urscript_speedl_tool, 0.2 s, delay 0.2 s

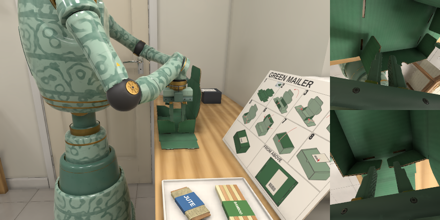R 49 275 795, 0 100 0, 100 0 5, 32. L 13 261 1000, -14 84 -53, 4 -53 -85, 13. Base. Camera 346, 0 29 96, 100 0 0

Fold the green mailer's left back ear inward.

speedl(in_tool([0.000, 0.000, 0.000, 0.00, 0.00, 0.00]), a=5) # right
rq_move(176) # right
speedl(in_tool([0.121, -0.143, -0.100, -0.36, 0.41, 0.02]), a=5) # left
rq_move(225) # left
set_base([0.000, 0.000, 0.00])
